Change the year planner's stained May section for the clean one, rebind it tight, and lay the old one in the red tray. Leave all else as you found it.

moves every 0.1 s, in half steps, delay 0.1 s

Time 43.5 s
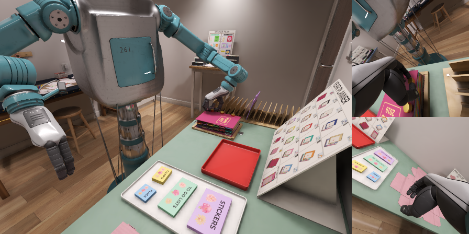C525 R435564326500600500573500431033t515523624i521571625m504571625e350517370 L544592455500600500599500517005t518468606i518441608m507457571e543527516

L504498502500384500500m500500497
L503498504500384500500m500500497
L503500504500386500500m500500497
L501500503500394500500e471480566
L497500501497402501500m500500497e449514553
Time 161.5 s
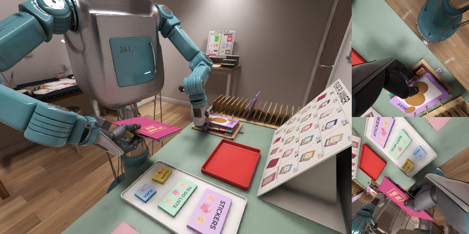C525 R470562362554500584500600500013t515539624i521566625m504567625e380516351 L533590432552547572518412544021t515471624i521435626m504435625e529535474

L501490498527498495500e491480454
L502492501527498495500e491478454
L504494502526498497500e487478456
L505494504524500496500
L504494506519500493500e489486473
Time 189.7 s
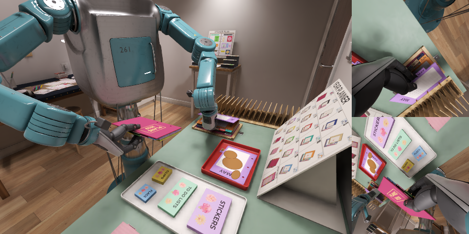C525 R470563362554500584500600500013t515539624i521567625m505567625e380516351 L541588429551526582514403522003t514462624i520444625m504444625e529518455

L492504489478500514500t501505500
L494504493472500518500
L496504494472500518500e539488538
L494498490474500517500i501499500
L491492487477500516500t500501500
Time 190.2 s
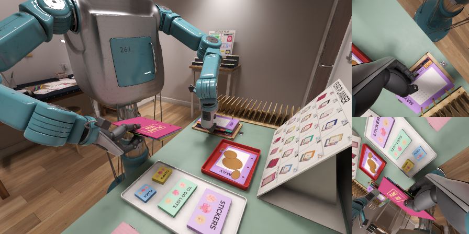C525 R470562362554500584500600500013t515539624i521567625m505567625e380516351 L539589426547549573526413541013t515467624i520439625m504439625e536516462

L494494490486500511500
Rt503517493
hold
hold
Ri499488496
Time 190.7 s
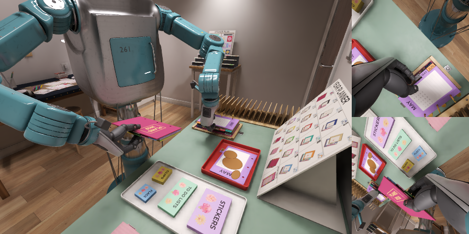C525 R470563362554500584500600500013t516539624i521567625m505567625e380516351 L538589424544558569531418548014t515468624i521439625m504439625e540515466

hold
Rt502517493
hold
hold
hold
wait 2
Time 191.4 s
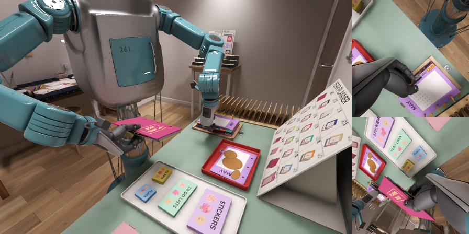C525 R470562362554500584500600500013t516539624i521566625m505567625e380516351 L538589424544557569531418548014t515468624i521439625m504439625e540515466

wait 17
Rt501517494
hold
Rt501517493
Rt502517493 L500496500498500499500t500502500i500499500m500498500
L498474499491500505500
L501448498481498511500t500503500i500497500m500497500
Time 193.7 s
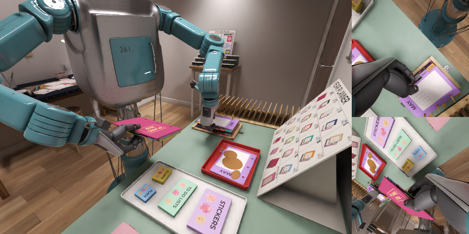C525 R470563362554500584500600500013t515539624i521566625m505567625e380516351 L538587424543560567532420550016t515469624i521438625m504438625e541514467

L510436507474496514500
L519440520471494515500t500502500i500497500m500498500
L530458534469488514500
R503500504 L543474545469484514500t500502500i500498500m500498500
R524502520 L550486552469484514500
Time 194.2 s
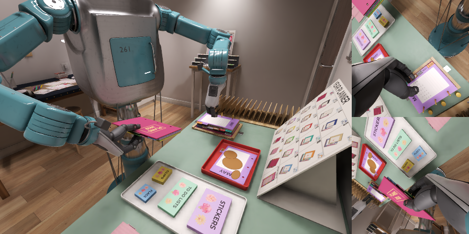C525 R470563362554500584500600500013t515539624i521566625m505567625e380516351 L543575429530581551536441572022t515472624i521434625m504435625e552508490

R549506541 L553492556470484512500m500498500
R569510555 L555496557469482510500e506482613
R578510561500500500500e555522501 L554498559470482512500t500502500i500499500m500499500
R578510563 L552496558470482512500
R578510563498500499500 L552496558468482512500i500498500m500499500
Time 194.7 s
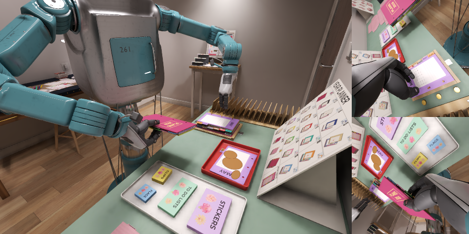C525 R485565374554500584500600500012t515539624i521566625m505567625e388521352 L555574442515594532530465589026t515473624i521433625m504433625e554505514

R578512563 L552496558468482512500
R578510563 L554496559470482512500t500502500i500498500m500498500
R578510563499500502500 L552496558471482511500
R578510563 L548498553472484509500
R578510563 L530498534481490507500
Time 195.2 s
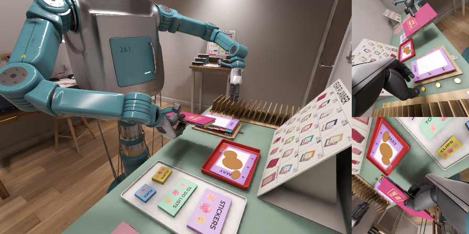C525 R506568391553502585499600499013t515539624i521566625m505567625e407527355 L569573456502600505516494599030t515475624i521431625m504431625e548500537

R578512565i500489497e576510527 L514500513
R575512566498502499500
R572510567
R570510573497500501500
R565512577
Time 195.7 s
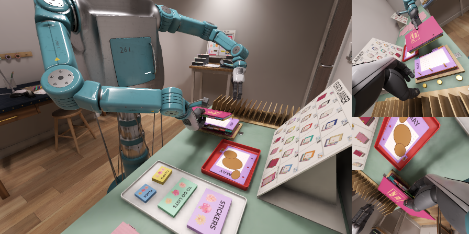C525 R526571409553502585499600498012t515539624i522566625m505567625e427531364 L572573459500600500513500599030t515476624i521431625m504430625e547499541

R564512576i499489497 L498500499
R560514575499502502500
R548516562
R533520547
R517516526
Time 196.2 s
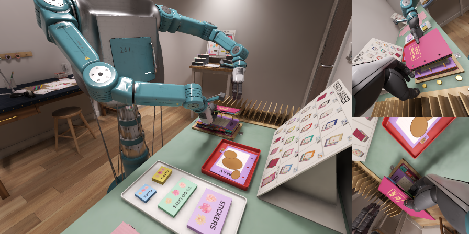C525 R542576428553504584497600497013t515539624i521567625m505567625e446532381 L572573459500600500513500599030t515476624i521431625m504430625e547499541

hold
hold
hold
hold
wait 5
R500508500
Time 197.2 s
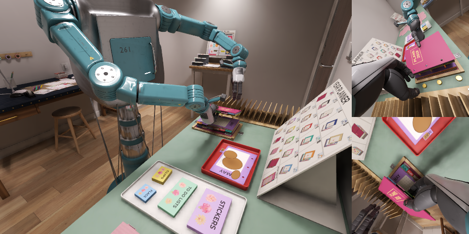C525 R543577429554504584497600497013t515539624i521567625m505567625e447532382 L571573459500600500513500599030t515476624i521431625m504430625e547499541

R499516497500500500500
R499518497
R500514500500500500500
R500512500496500503500e508490502
R502512501491500505500e513482495
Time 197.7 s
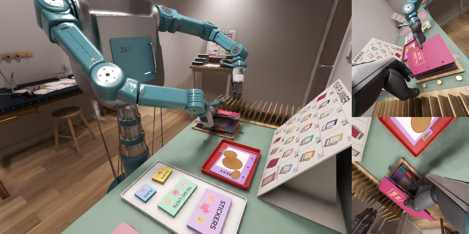C525 R543581429553506584496600495013t515539624i521567625m505567625e448532384 L571572459500600500514500599030t515476624i521431625m504430625e547498541

R500514500486500507500e517480492
R500514500484500510500t502517493e515482496
R500508500e512486499
R500504500496500503500e504494500
hold
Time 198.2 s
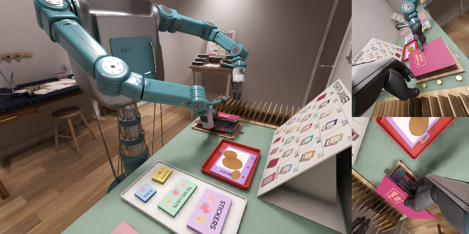C525 R543584429553517583491599486012t515540624i521567625m505567625e451528383 L571573459500600500513500599030t515476624i521431625m504430625e547498541

hold
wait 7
Lt500505502i499493502m500506497
Lt500517502i497480502m501518483
Rm499494498 Lt500528500i495471499m502526464
Lt501529497i495473496m502518460
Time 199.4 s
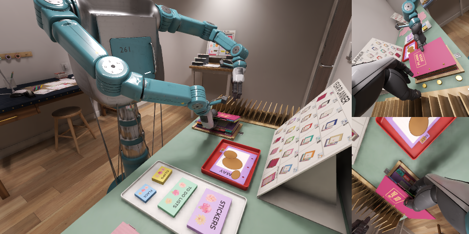C525 R543584429553517583491599486012t515540624i521567625m504567625e451528383 L571573459500600500513500599046t514492626i519411627m505450606e547499541

Lt501520497m501507473
Lm501501488
Lm500500494
Lt500501500m500499495
hold
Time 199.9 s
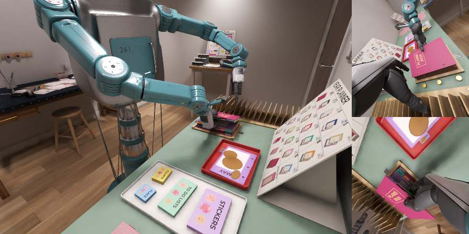C525 R543584429553517583491599486012t515540624i521567625m503567625e451528383 L571573459500600500513500599071t515512623i515395623m506457576e547499541

Rt502514494i500490497m501495498 Lt500496501i500504501
Rt501506498i500496499m500498499 Lt500498501i500502501
R500496500t500499500i500501500m500501500 Lt500496501i500504502
Rt500499500
Rt500498500i500501500m500501500 Lt500496501i500504501
R497500496494500504500t500498500i500502500m500502500 Lt500497501
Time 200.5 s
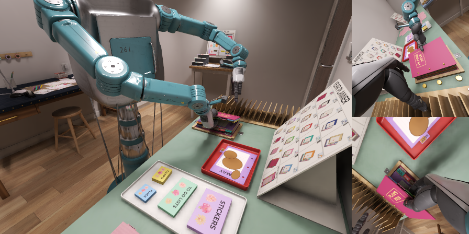C525 R543584429553517583491599486016t515539624i521569625m504569625e451528383 L571572459500600500513500599066t515508624i515399625m506456574e547499541

R494504495488500507500t500496500i500504500m500504500 Lt500492502i500505501m500500498
R494504493487500509500m500504500 Lt500497500i500498499m500501500
R494504493487500509500 Li500497498m500500501
R494504493481500507500 Lt500501499m500500501
R494506495473502505500m500500499 Lt500499499i500498498
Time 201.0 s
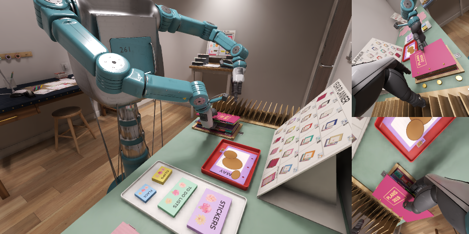C525 R542585428552527581485596477025t515535624i521574625m504575625e452525381 L571573459500600500513500599055t516502625i516407627m506457574e547499541

R495508497469502505500m499499499 Lt500497499i500503498
R496512503466502506500 Lt500495500
R496512503467502504500i500499499m500498499e517492517 Lt499496500i499504496
R496510503471502504500m500497500e510504520 Lt499494496i499505493
R496510500478502505500i500498500e505508518 Li500504492
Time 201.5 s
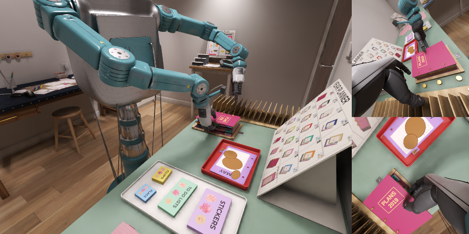C525 R540589427551553568480584450025t515534624i521573625m503575625e456521383 L572572459500600500513500599048t515497624i515412624m506457574e547498541

R495508496483502503500m500498500e503506512 Lt500495493i500504493
R491504487490502502500e495506497 Lt500497494i500504493
R486498482t500499500e487506485 Lt500495491
R488498483t500493500m501499500e487506485 Lt500496499i500503500m500500499
Rt500492500i500499500m501498500 Lt500500498i500500499m500499500
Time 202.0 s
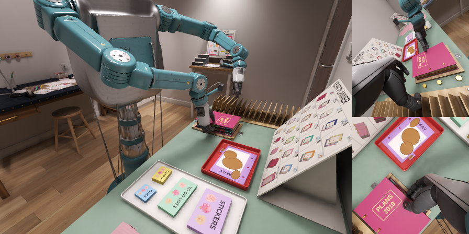C525 R538590424551561561477578442023t515534624i521572625m503572625e455522383 L571572459500600500513500599037t515490615i515419613m506457574e547498541

Ri500498500m501497500 Lt500500498m500500501
Ri500497500m500497500 Lt500500496m500500501
Rt500498500 L500500500500498500500i500501498
R491488487504500506500t500499501m500499501 L502506496500486500500t500499500i500501500m500500499
R478474472508500515500 L502514492500472500500t500495500i500505499m500500498
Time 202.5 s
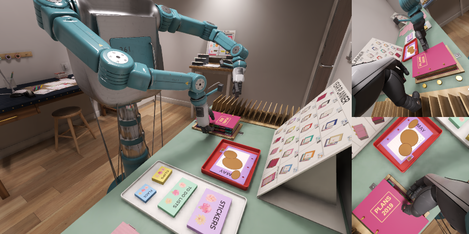C525 R537590423550561562477578442028t515526624i521569625m504569625e454522381 L572573459500600500512500599035t515488611i515420611m506456575e546498541

R459464456511500519500 L501518489500464500500t501496496i501502497m500500499
R442460450512500517500t500499500 L501518489500462500500t500498499i500501499
R431458450508500511500 L502518490500460500500t500502499i500498499m500500501
R422462454e437482426 L501518489500460500500t501497498i501503499
R418466457 L502518490500462500500t500499499i500501500
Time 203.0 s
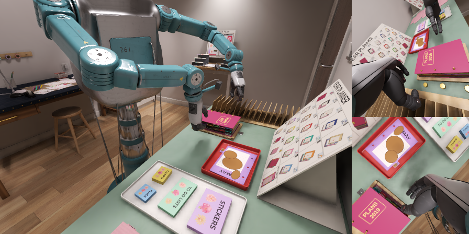C525 R523580412543561566467579449029t515525625i521568625m504569626e443518365 L572578456499600500478500598031t515485609i516422609m506456574e546500541

R418466457i500501501m500501500 L502518490500462500500t500501499i500499499
R427468461 L502518490498460499500t500498498i500503499
R438474467499498502500 L503518488499460497500i501502499
R461486479 L502518490501460498500t501497499i501505500
L502518490500460500500t501495500i501505500
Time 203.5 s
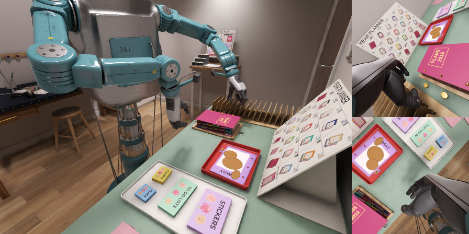C525 R505572402543562566467579448030t515524625i521570626m504569626e427515353 L572582454500600500446500584026t516481606i517425608m506456574e546506539

L502520490500460500500t501496500
R501500503 L502522490500462500500i500503500e501526478
L502538492500466500500i500502500
L501556494500470500500t500498500
L499566497500478500500t500500499i500502499
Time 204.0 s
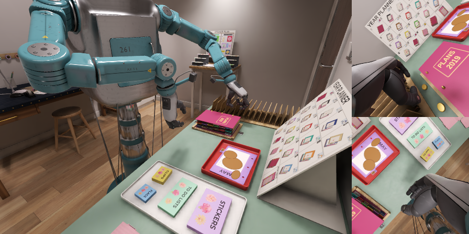C525 R504572402542562566467579448030t515524625i521570626m504569626e427515353 L573590451499600500421499561018t517477606i517431608m506456574e545515533

L500562500501486498500t499500500i500501500
L500542500501492498500t500499500i500502500
Lt501495499i501504498m500500498
L500502500t501499500i500499500m500500501
Lm500500501
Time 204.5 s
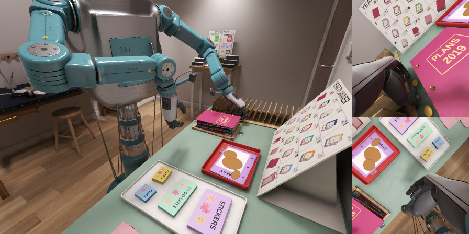C525 R504572402542562566467579448030t515524625i521570626m504569626e427515353 L573601451500600500415500553013t517474606i518434607m506456573e543521530

Lt500500501i500498501m500500501
L500508500
L499518497i500501500
L499522497t500498499i500502499
L499522497t500499500i500501500
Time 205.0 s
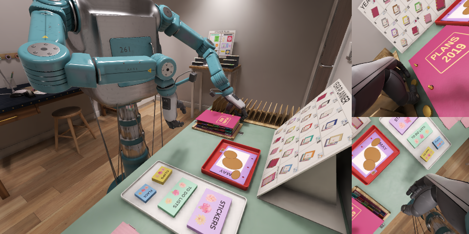C525 R504572402542562566467579448030t515524625i521570626m504569626e427515353 L573603451500600500416500554014t517474607i518432608m506456574e542522529

L498516499t500498500i500501500
Lt500500501
hold
Lt500499500i500501501
Lt500495499i500505500
hold
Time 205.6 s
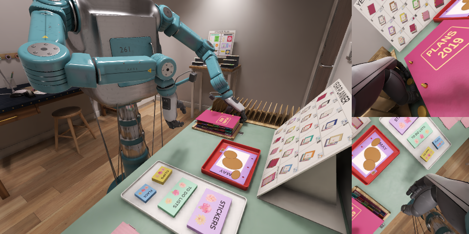C525 R504572402542562566467579448030t515524625i521570626m504569626e427515353 L573606450500600500416500554010t517471607i518435608m506456574e542523528

Li500505500
Li500505500
Lt500501499i500502499
Lt501497498i501504497m500500497
Lt501493496i501507495
Lm500500497
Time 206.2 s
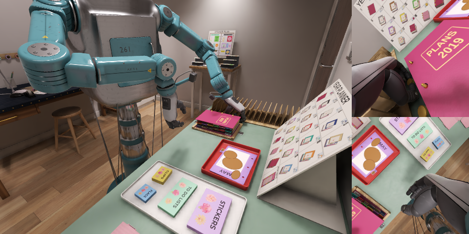C525 R504572402542562566467579448030t515524625i521570626m504569626e427515353 L573606450500600500416500554006t517469606i518439607m506456573e542523528

Lt501491497i502509497m500500497
Lm500500497
Lm500500497
Li501509495m500500497
hold
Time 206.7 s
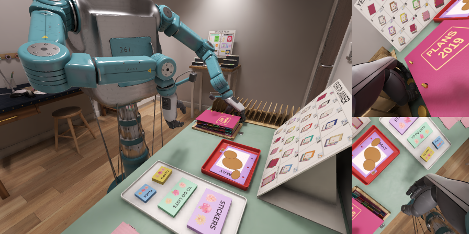C525 R504572402542562566467579448030t515524625i521570626m504569626e427515353 L573606450500600500416500553005t518468606i519440608m506456568e542523528

Lm500500497
L500498500
L500478500500496500500
L500448500500490500500m500499498
L500426500500486500500
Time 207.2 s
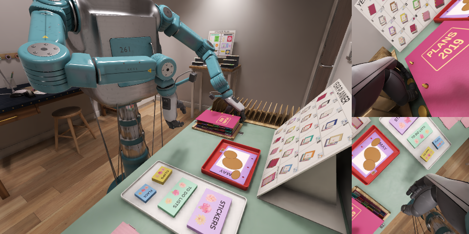C525 R504572402542562566467579448030t515524625i521570626m504569626e427515353 L573602450500600500414500552005t518468607i518440608m506456564e543522529

L500420500500482500500
L497438496500476500500e511484496
L491464491500468500500e507502481
L488486488499464502500
L486496487500462500500
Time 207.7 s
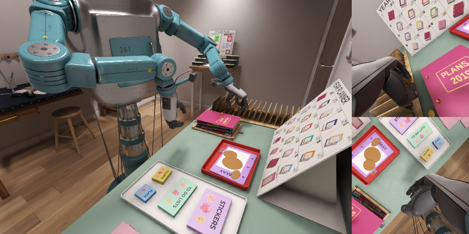C525 R504572402542562566467579448030t515524625i521570626m504569626e427515353 L572588450500600500406500535005t518468607i518440608m506455563e544518529

L486502487502462501500
L486502487502462501500
L489502486500464500500
L489500486500466500500
L493500492500476500500
